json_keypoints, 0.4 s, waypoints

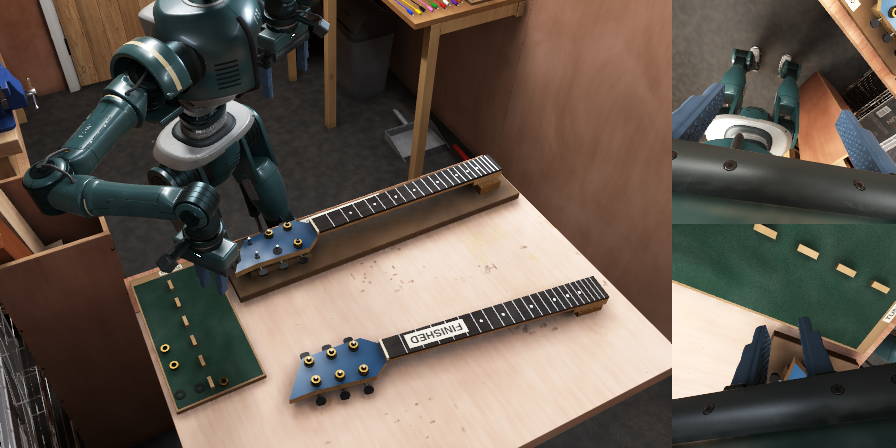R 403 -454 1054, 0 0 -100, -99 -11 0, 29. L 284 -52 1245, 0 0 -100, 0 -100 0, 110. Base. Camera 1033 -986 2036, -38 58 -72, 83 56 0
{"right": {"points": [403.4, -454.4, 1174.3, 427.4, -451.8, 1054.3, 378.9, -456.9, 1054.4]}, "left": {"points": [284.3, -51.6, 1364.6, 284.4, -116.7, 1244.7, 284.2, 13.3, 1244.5]}, "base": [0.0, 0.0, 0.000]}

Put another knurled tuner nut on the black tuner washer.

{"right": {"points": [386.7, -546.5, 1169.7, 407.7, -533.7, 1049.7, 366.6, -559.8, 1049.6]}, "base": [0.2, 0.2, 0.000]}
